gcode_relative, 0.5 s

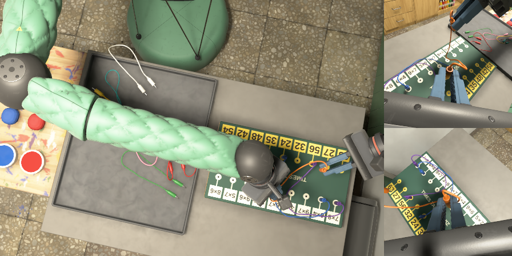R 850 295 218, 36 42 -83, 76 -65 0, 10. L 786 428 216, 35 -73 -60, -90 -43 0, 11. Base. Camera 801 86 1137, -13 0 -99, 0 100 0

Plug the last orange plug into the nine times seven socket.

T1 G91 G1 X13.7 Y100.0 Z-22.4 A11.1 B-8.5 C31.0 S0.0
T2 G91 G1 X-4.2 Y92.0 Z-21.7 A-2.4 B-1.3 C11.5 S0.0
